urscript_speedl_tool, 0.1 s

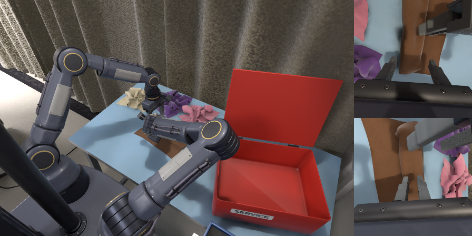R -63 813 698, 13 82 56, 53 -54 66, 17. L -99 783 763, 6 99 -9, -62 -3 -78, 67. Base. Camera 868, 0 72 70, 100 0 0

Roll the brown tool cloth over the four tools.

speedl(in_tool([0.019, -0.077, -0.041, -0.20, -0.20, -0.05]), a=5) # right
rq_move(224) # right
speedl(in_tool([0.032, -0.001, 0.032, 0.07, 0.14, 0.01]), a=5) # left
rq_move(100) # left
set_base([0.000, 0.000, 0.00])
